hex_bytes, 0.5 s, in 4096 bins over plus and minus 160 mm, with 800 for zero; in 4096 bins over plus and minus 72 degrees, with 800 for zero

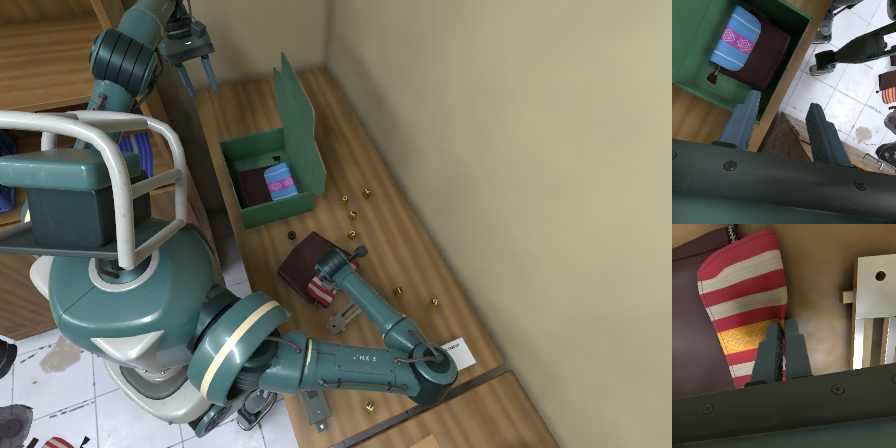R 89 942 396, 16 97 20, 78 0 -62, 5. L -284 611 767, 26 90 -34, -80 0 -61, 46. Base. Camera 965, 7 85 53, 100 -8 0

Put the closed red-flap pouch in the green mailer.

9337663A9800800800FFA800800800800800800946800800800
